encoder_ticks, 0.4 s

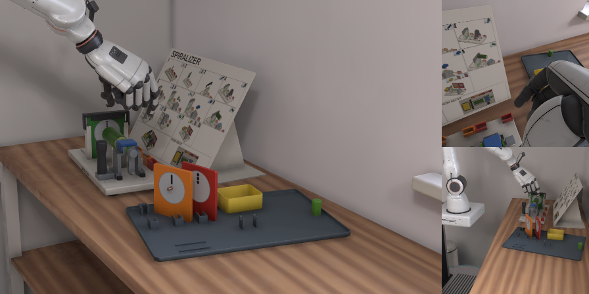R joints -13 -13 132 -28 30 69, 552 121 1040, 18 44 -88, 78 -61 -14, 55, tips 21 14 177, 22 119 178, 9 62 106, -14 58 94, -31 55 85. Torso joints 497. Base. Camera 9 -1522 1450, 42 86 -29, 90 -43 2
1903,1897,3546,1734,2389,2838,55,21,14,177,22,119,178,9,62,106,-14,58,94,-31,55,85,497,0,0,2048

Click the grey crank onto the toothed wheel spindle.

1826,1968,3437,1576,2649,3003,55,21,14,177,22,119,178,9,61,105,-14,58,93,-30,55,85,497,0,0,2048
